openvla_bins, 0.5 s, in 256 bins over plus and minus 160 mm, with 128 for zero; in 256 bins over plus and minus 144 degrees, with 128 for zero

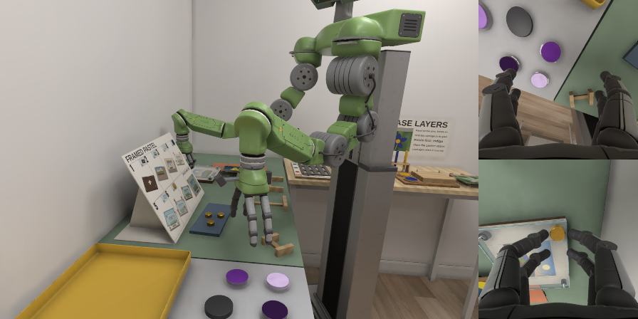R -274 49 1445, -2 94 33, -98 -9 20, 29, tips 18 -22 147, 18 23 147, -18 22 147, -18 -22 146. L 25 161 722, -4 97 25, -32 -25 91, 126, tips 18 74 147, 18 -74 147, -18 -74 147, -18 74 147. Base. Camera 478, 4 -97 -26

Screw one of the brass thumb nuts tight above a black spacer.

115 129 123 130 78 115 61 128 127 128 128 128 128 128 128 128 128 127 128 128 128 128 128 128 128 255 128 128 128 128 128 128 128 128 128 128 128 128 128 128 128
